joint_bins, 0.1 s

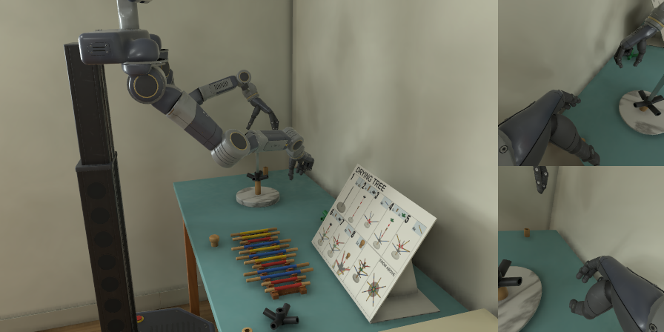R joints 1 50 -57 44 67 -39 -15, 599 97 132, -9 28 -96, 75 65 12, 41, tips 15 19 125, 24 75 125, 6 75 125, -10 40 66, -21 39 60. L joints 64 55 -55 72 67 -83 -22, 522 385 248, -19 -16 -97, -94 32 13, 96, tips 15 12 123, 21 -106 124, 4 -106 125, -13 -107 122, -28 -104 102. Torso joints 689. Base. Camera 158 -1484 718, 15 94 -32, 99 -17 -3

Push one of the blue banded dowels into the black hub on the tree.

144 121 126 144 126 122 116 109 128 128 128 128 128 128 128 128 128 128 128 128 128 128 128 123 126 129 110 131 131 112 255 128 128 128 128 128 128 128 128 128 128 128 128 128 128 128 128 128 128 128
